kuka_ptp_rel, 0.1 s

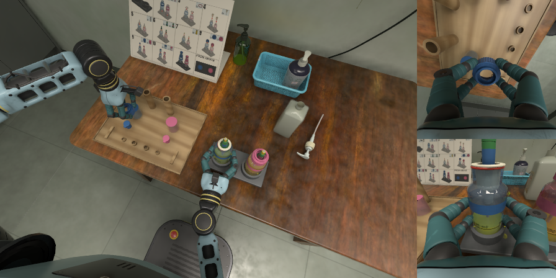R joints -25 -7 -33 101 69 24 5, 447 -1 74, 99 11 -11, 11 -99 0, 52, tips 19 -32 131, 19 36 131, -19 36 131, -19 -32 131. L joints 64 68 -72 101 79 -86 44, 464 348 123, 0 1 -100, -98 -22 -1, 27, tips 19 21 130, 19 -22 131, -19 -22 130, -19 22 130. Torso joints 679. Base. Camera 211 -41 711, 39 14 -91, 36 -93 1

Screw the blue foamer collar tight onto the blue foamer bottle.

R: GRIP(36.9)
L: PTP_REL {A1 0.66, A2 -2.42, A3 0.33, A4 1.65, A5 -0.16, A6 -2.03, A7 7.09}
L: GRIP(12.0)
